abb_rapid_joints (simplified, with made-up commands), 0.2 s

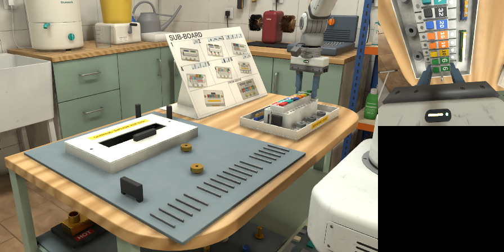R joints 49 43 90 0 47 -137, 451 -453 76, 0 0 -100, 100 -4 0, 44. Torso joints 507. Base. Camera -10 674 373, 62 -71 -34, -76 -65 -1
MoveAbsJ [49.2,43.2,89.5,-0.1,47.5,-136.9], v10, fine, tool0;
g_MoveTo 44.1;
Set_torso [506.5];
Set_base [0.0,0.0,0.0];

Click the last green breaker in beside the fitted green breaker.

MoveAbsJ [49.1,44.2,89.6,0.0,46.4,-136.9], v40, fine, tool0;
g_MoveTo 34.5;
